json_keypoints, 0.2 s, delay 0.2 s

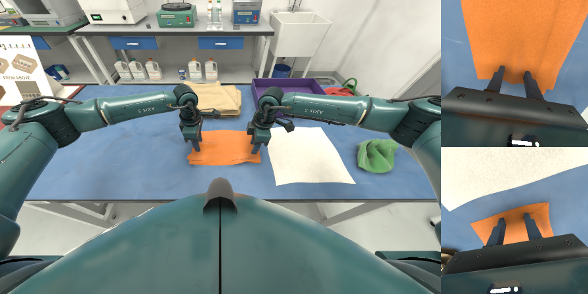R 467 -132 15, 0 6 -100, -100 6 0, 39. L 482 88 14, 0 -7 -100, -100 7 0, 41. Base. Head 0 52. Camera 104 0 468, 62 0 -78, 0 -100 0
{"right": {"points": [466.7, -139.2, 134.7, 496.4, -134.2, 14.9, 437.4, -130.6, 15.0]}, "left": {"points": [482.1, 95.9, 133.9, 451.7, 90.2, 14.1, 512.3, 85.7, 14.3]}, "base": [0.0, 0.0, 0.000], "head": [-0.001, 0.900]}

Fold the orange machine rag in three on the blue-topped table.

{"right": {"points": [467.0, -140.4, 130.6, 495.1, -134.9, 10.7, 439.2, -131.5, 10.9]}, "left": {"points": [482.1, 95.9, 131.0, 453.2, 90.0, 11.1, 510.8, 85.7, 11.3]}, "head": [-0.004, 0.899]}
